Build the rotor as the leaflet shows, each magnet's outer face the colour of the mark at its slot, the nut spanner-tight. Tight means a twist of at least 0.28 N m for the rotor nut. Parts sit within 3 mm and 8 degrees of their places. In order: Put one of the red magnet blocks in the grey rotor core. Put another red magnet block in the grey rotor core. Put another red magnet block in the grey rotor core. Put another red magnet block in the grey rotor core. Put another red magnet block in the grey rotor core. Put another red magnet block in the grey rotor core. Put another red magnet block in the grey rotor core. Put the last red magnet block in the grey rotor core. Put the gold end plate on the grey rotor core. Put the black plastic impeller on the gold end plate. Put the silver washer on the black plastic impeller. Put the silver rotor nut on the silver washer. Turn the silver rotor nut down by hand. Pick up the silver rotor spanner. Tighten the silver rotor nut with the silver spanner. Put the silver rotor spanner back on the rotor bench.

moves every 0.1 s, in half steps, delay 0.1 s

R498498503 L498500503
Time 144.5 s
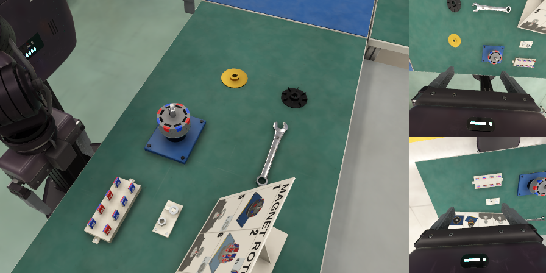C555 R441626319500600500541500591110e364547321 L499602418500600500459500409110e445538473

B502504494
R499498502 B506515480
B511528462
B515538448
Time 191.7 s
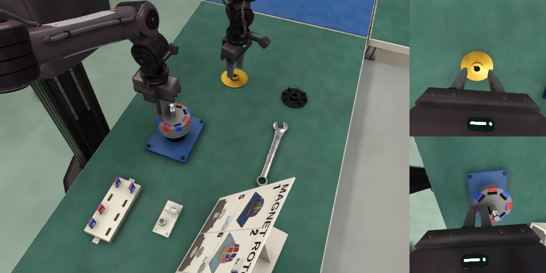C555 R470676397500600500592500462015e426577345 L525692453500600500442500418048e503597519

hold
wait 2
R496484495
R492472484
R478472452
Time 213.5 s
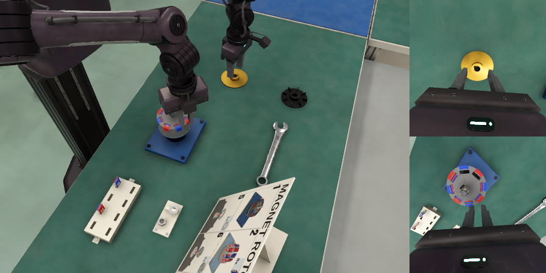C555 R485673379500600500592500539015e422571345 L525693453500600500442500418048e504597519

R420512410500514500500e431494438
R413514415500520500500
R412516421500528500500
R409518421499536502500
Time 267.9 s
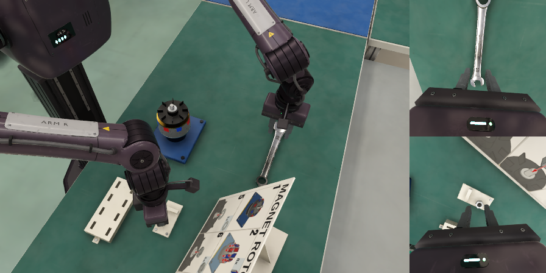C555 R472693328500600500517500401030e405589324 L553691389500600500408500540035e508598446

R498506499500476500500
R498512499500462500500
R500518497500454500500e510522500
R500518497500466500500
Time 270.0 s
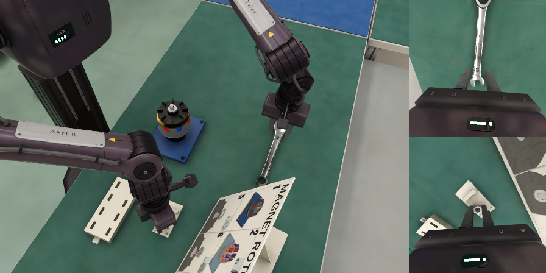C555 R473698328500600500549500413018e407592324 L553691389500600500408500540035e508598446

R501430526498484499500
R502410548500470500500
R504406577500454500500
R506416598500440500500
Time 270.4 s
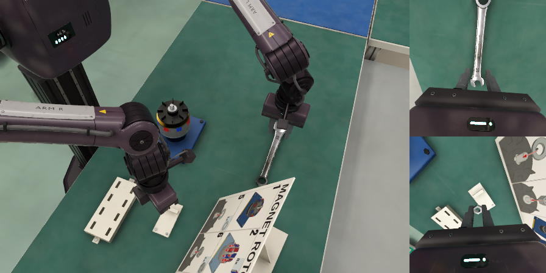C555 R474681337501600500567500426018e405582326 L552690389500600500408500540035e508598446

R508430612499432502500
R509442617500428503500
R508452622502424501500
R508458625500422500500
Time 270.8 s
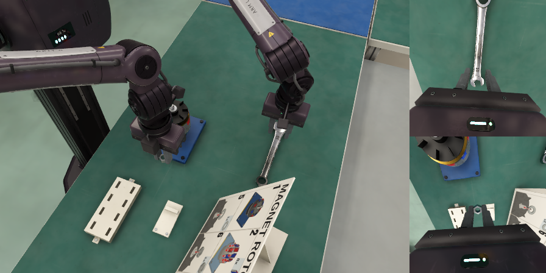C555 R476667363500600500596500472018e411572334 L553691389500600500408500540035e508598446

R507466626500420500500e546464563
R508474622502422501500e545470567
R508484602502436501500
R505494575501454498500
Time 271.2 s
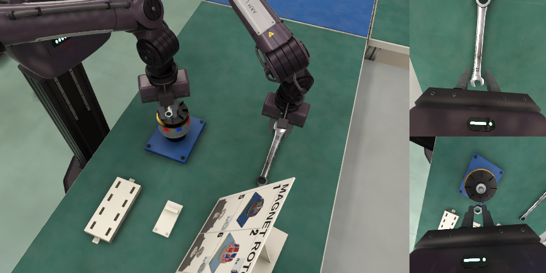C555 R478662389499600499596501528018e420565348 L553691389500600500408500540035e508598446

R501504543501474498500
R498508516500488500500
R498506503
hold
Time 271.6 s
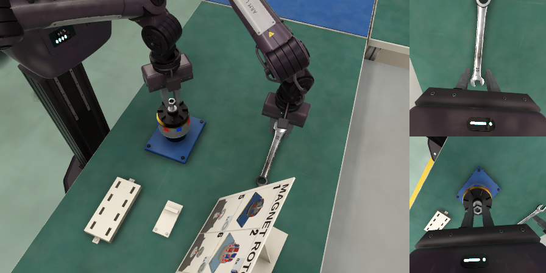C555 R479663394500600500591500541018e423565352 L553691389500600500408500540035e508598446

hold
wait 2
R496498499
R495498496
hold
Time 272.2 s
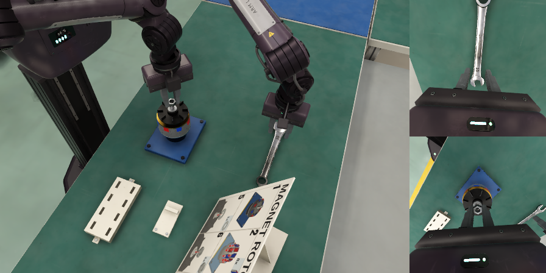C555 R479663395500600500591500541018e423565351 L553691389500600500408500540035e508598446

hold
R496500499
hold
hold
R497498500
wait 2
R497504500
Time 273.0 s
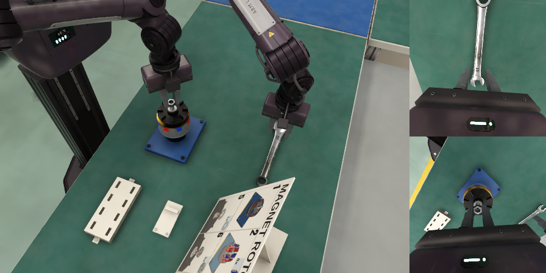C555 R478663394500600500591500541018e423565351 L553691389500600500408500540035e508598446

R497512500501500498500
R497514500
R497512498
hold
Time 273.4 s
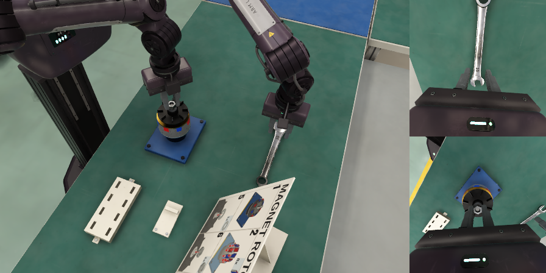C555 R478666394500600500591500541018e424566351 L553691389500600500408500540035e508598446

R497502500
hold
hold
R497502500500532500500
R497502500500568500500
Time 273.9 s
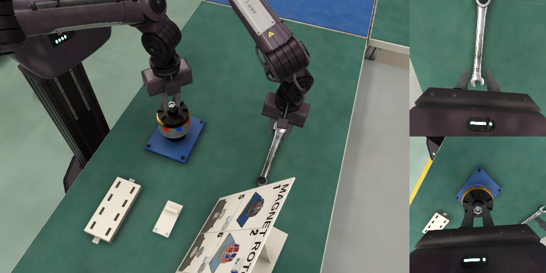C555 R478666394500600500595500532018e424567350 L553691389500600500408500540035e508598446

R497502500500592500500
R497502500500606500500
R497502500500612500500e506526485
R497502500500612500500e502508497
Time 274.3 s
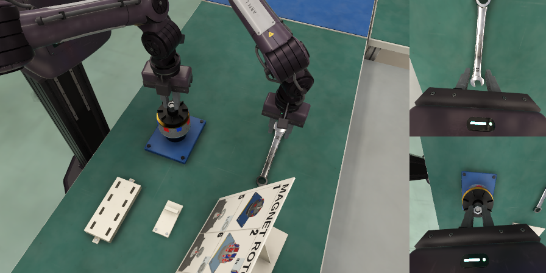C555 R478666394500600500591500458018e425573347 L553691389500600500408500540035e508598446

R497502500500612500500e503504500
R497502500500612500500e502502501
R498502499500612500500e503506500
R498502499500612500500e502502501
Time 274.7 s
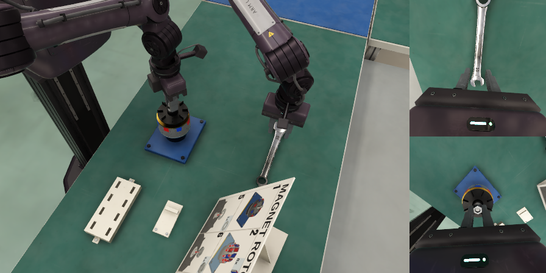C555 R478666394500600500528500404018e425573347 L552691389500600500408500540035e508598446

R498502499500612500500e503504500
R497502500500612500500e502500501
R497502500500612500500e503504500
R497502500500612500500e503502502
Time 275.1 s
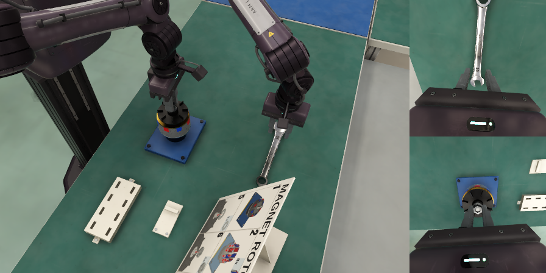C555 R478666394500600500447500415018e425572347 L553691389500600500408500540035e508598446

R496502499500612500500e503506500
R496502499500612500500e503502502
R496502499500612500500e504506501
R496502499500614500500e503502502
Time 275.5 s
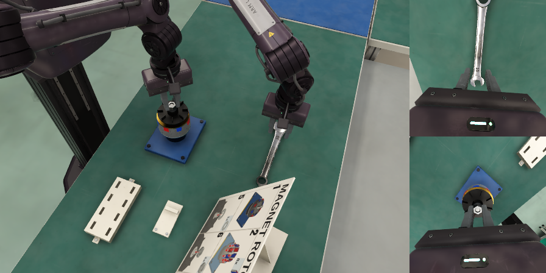C555 R478666394500600500401500483018e425573347 L553691389500600500408500540035e508598446

R496502499500612500500e504506501
R496502499500612500500e503504502
R496502499500612500500e503506500
R496502499500612500500e503502502
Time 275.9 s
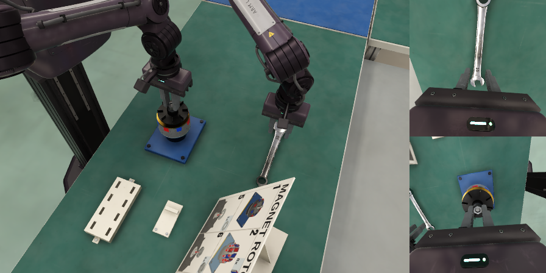C555 R478666394500600500422500563018e425573347 L553691389500600500408500540035e508598446

R497502500500612500500e503506500
R497502500500612500500e503502502
R497502500502612501500
R497502500500604500500e506520492
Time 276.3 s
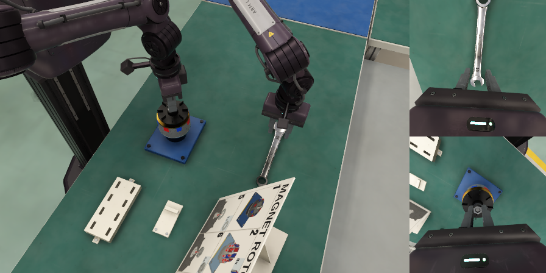C555 R478666394500600500496500600018e426574347 L553690389500600500408500540035e508598446

R496502499500566500500
hold
hold
hold
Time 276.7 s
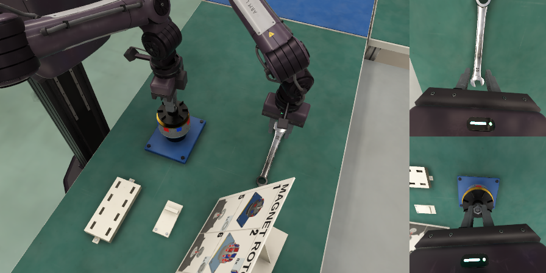C555 R478666394500600500525500597018e426575346 L553691389500600500408500540035e508598446

R496502499500500500511
hold
hold
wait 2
R497498500
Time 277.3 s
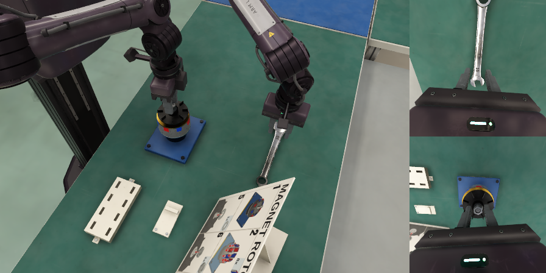C555 R478666394500600500525500597029e426575346 L553691389500600500408500540035e508598446

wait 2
R498498499500468500500
R498498499500434500500
R497498500500412500500e496478512
R496498502500398500500
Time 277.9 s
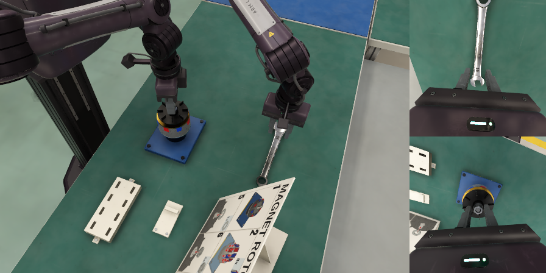C555 R478666394500600500482500598029e426572348 L553691389500600500408500540035e508598446

R497498500500392500500e495472516
R497500500500392500500
R497500500500394500500e494474518
R497498500500392500500
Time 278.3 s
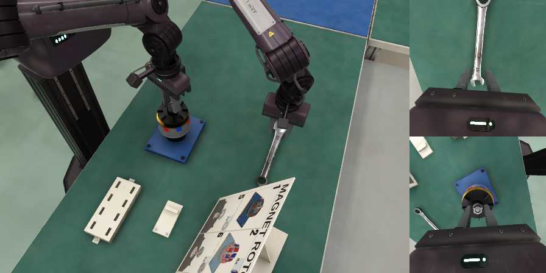C555 R478666394500600500416500554029e424566351 L553691389500600500408500540035e508598446

R496498499500392500500
R496498499500392500500e494474523
R497498500500392500500
R498498499501392498500e494474525
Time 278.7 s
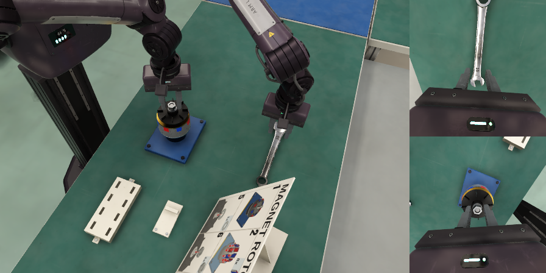C555 R478666394500600499403499475029e423560356 L553691389500600500408500540035e508598446

R497498500503394500500
R496498499500394500500
R496500499500392500500e494478533
R498498499500392500500
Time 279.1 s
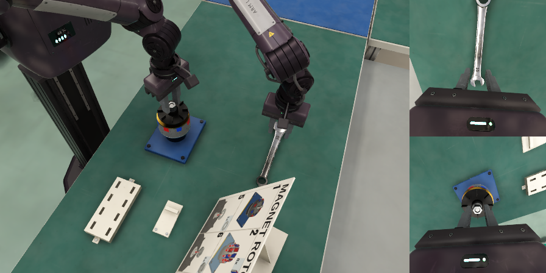C555 R478666394500600500453500412029e421554363 L553691389500600500408500540035e508598446

R497498500500392500500
R497498500501392498500
R497498500501394498500
R496498499500394500500e499494514
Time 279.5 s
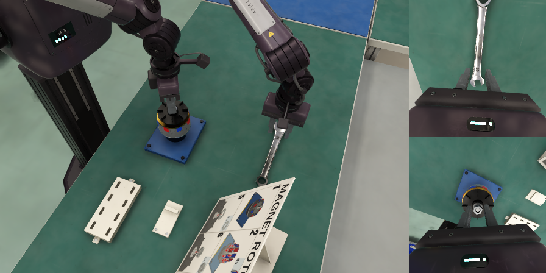C555 R478666394500600500532500405029e419550369 L553691389500600500408500540035e508598446

R497498500500392500500e504502501
R498500499500392500500e505506494
R498500499500392500500e503502502
R497498500500392500500e502500504
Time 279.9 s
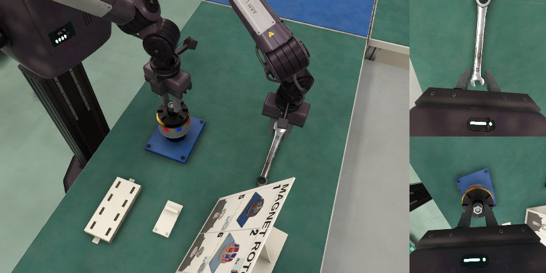C555 R478666394500600500591500460029e419550370 L553691389500600500408500540035e508598446

R497498500500392500500e504504498
R497498500500400500500e502504497
R497498498500438500500
R497498498500478500500
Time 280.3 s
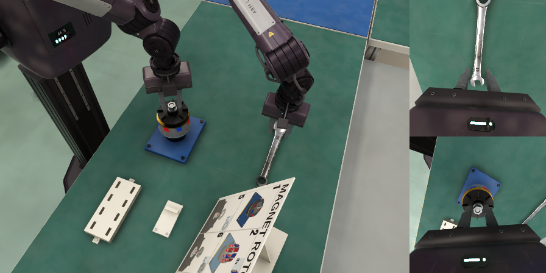C555 R478666394500600500597500526029e419550370 L553691389500600500408500540035e508598446

hold
hold
R497500500500502500486
hold
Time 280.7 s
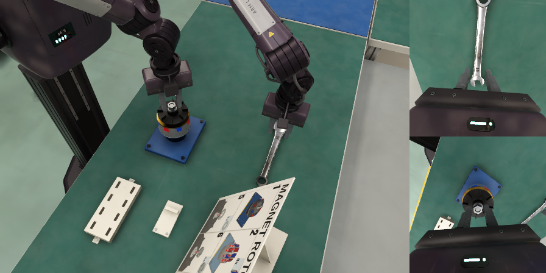C555 R478666394500600500596500527029e419550370 L553691389500600500408500540035e508598446

R497498500
hold
hold
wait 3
R497498500501532498500
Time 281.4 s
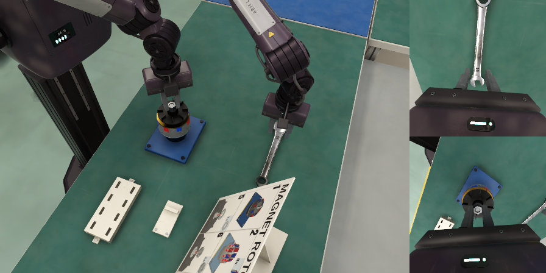C555 R478666394500600500596500527018e419550370 L553691389500600500408500540035e508598446

R497498500501568498500
R497498500500592500500
R497498500500604500500
R497498500501610498500
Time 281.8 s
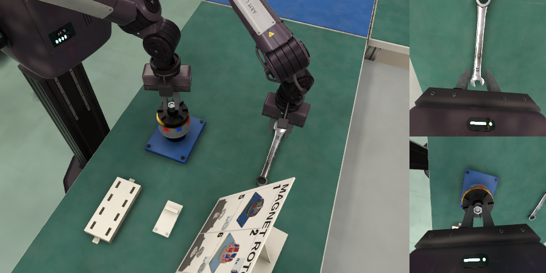C555 R478666394500600500596500473018e420554364 L553691389500600500408500540035e508598446

R497498500501612498500
R497498500500610500500
R497498500500610500500e510526475
R497498500500612500500
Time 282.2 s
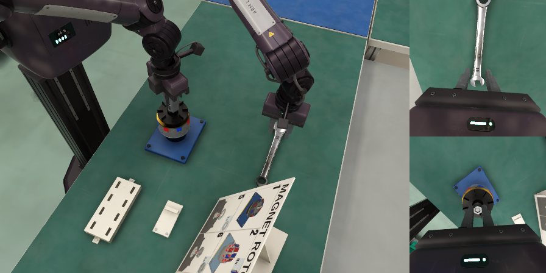C555 R478666394500600500544500410018e422560357 L553691389500600500408500540035e508598446

R497498500500612500500
R497498500500612500500
R498498499500612500500e508528481
R498498499500612500500
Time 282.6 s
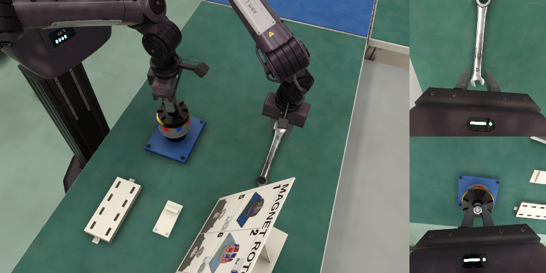C555 R478666394500600500461500408018e424566351 L553691389500600500408500540035e508598446

R498498499498612499500
R498498499500610500500
R497498498500610500500e506526485
R497498498500612500500e505512496
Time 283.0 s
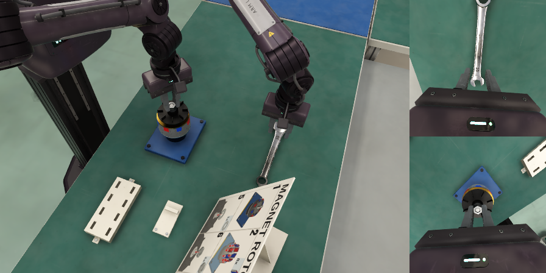C555 R478666394500600500405500469018e425572347 L553691389500600500408500540035e508598446

R497498498500612500500e503504500
R496498499500612500500e503502502
R496498499500612500500e503502502
R496498499500610500500e503504502
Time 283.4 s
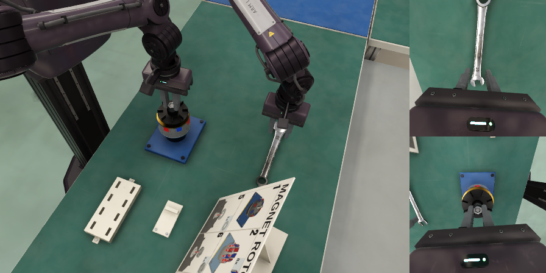C555 R478666394500600500414500551018e425573347 L553691389500600500408500540035e508598446

R496498499500610500500e504502505
R496498499500612500500
R496498499500604500500e501504498
R496498499500564500500
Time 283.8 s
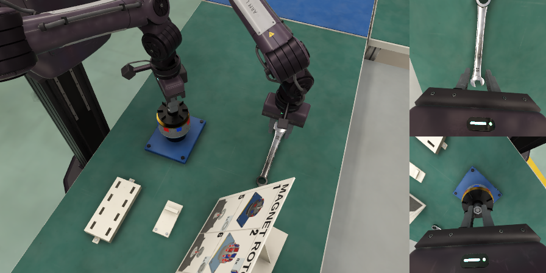C555 R479667394500600500481500598018e426574347 L553691389500600500408500540035e508598446

R496498499500522500500e501494506
hold
hold
R496498499500500500511
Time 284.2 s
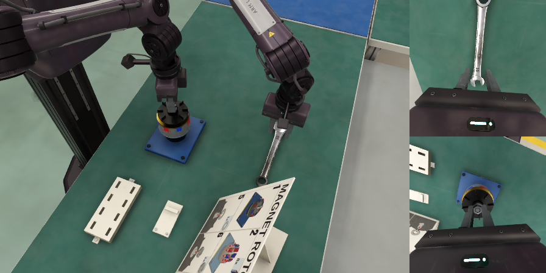C555 R479667394500600500500500600018e425573347 L553691389500600500408500540035e508598446

hold
hold
hold
hold
hold
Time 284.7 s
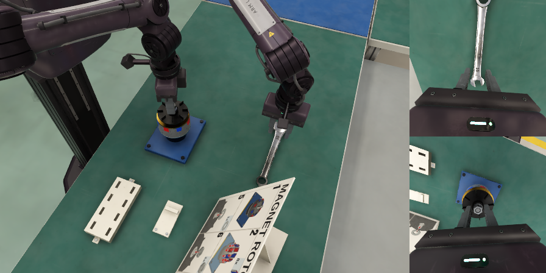C555 R478666394500600500500500600029e425573347 L553691389500600500408500540035e508598446

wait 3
R497498500500468500500
R497498500500434500500
R497498500500412500500e498478516
R497500500500398500500
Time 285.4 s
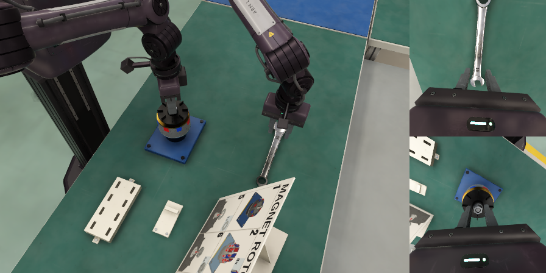C555 R478666394500600500467500595029e425570349 L553691389500600500408500540035e508598446

R497498500500392500500
R497498500500392500500e495472521
R496498499500392500500
R497498500500392500500
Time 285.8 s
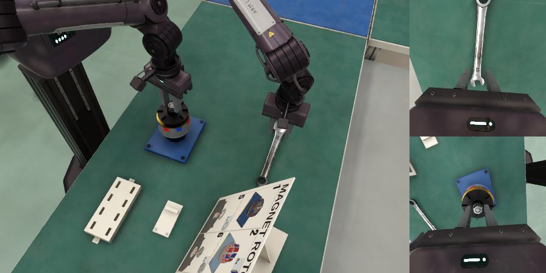C555 R478666394499600500409500541029e424564353 L553691389500600500408500540035e508598446

R497498500500394500500e494474525
R498500499501394498500
R496500499501392498500
R496498499500392500500e493474530
